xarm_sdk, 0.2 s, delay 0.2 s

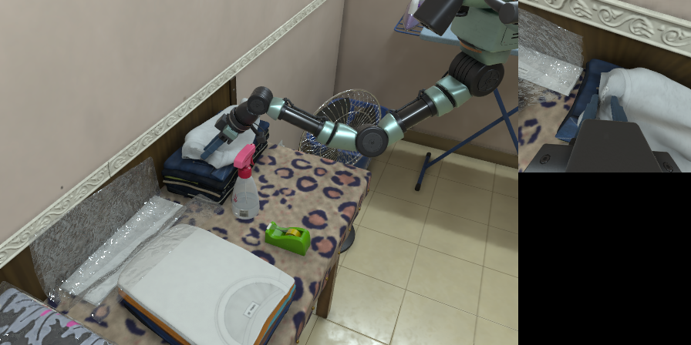R 698 -250 131, 56 -32 -76, -48 -88 1, 23. Camera 884 782 876, -25 -74 -62, -95 32 0
arm.set_servo_cartesian([697.6, -250.1, 130.9, 179.0, -40.4, -27.9])
arm.set_gripper_position(246)

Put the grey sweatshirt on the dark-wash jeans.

arm.set_servo_cartesian([709.0, -238.0, 124.1, 179.4, -39.6, -24.3])
arm.set_gripper_position(656)
